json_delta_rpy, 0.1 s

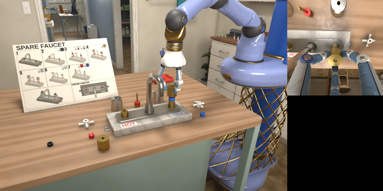R 645 188 966, 1 -1 -100, -87 49 -1, 33, tips 0 -23 146, 21 13 146, -22 13 146. Base. Camera 1046 881 1290, -34 -84 -41, -93 38 -1

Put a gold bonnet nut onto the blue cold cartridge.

{"arm": {"position": {"x": 0.1, "y": 0.0, "z": -1.9}, "grip": 0.12}}
